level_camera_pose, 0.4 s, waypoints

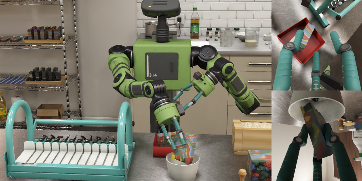R 144 660 1487, 34 74 -58, 53 36 77, 33. L 171 587 1704, -76 60 -27, -65 -70 30, 58. Camera 777, -1 29 96, 100 2 0
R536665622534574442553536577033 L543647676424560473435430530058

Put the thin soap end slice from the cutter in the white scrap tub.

R536676622534573442553536577046 L543647676424560473434430530058
